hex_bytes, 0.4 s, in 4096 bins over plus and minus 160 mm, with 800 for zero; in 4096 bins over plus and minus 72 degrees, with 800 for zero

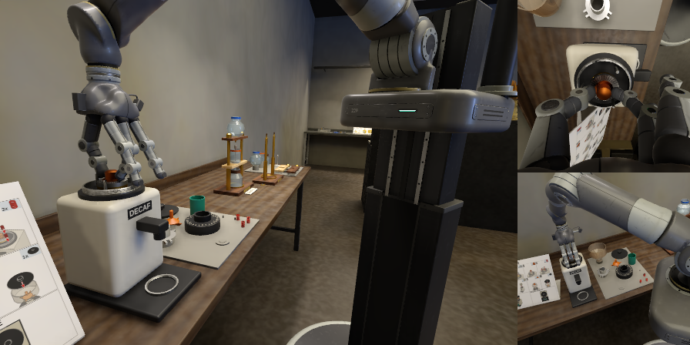R -312 122 553, 0 100 0, 94 0 -33, 27, tips 0 -27 176, 30 102 174, 0 23 178, -30 97 176. Base. Camera 388, 1 21 98, 100 -3 0

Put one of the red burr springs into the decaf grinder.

800800800800800800C888008008008008BF76B8008177FA800906751800800800
